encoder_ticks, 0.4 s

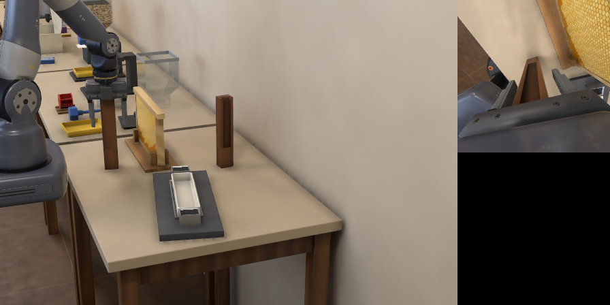R joints -31 20 118 0 42 130, 317 153 140, 0 0 -100, 99 -16 0, 76. Torso joints 473. Base. Camera 34 -1810 777, 29 89 -35, 95 -31 -1
1699,2270,3390,2046,2531,3526,76,473,0,0,2048

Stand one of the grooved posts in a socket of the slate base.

1698,2272,3389,2046,2532,3528,32,473,0,0,2048
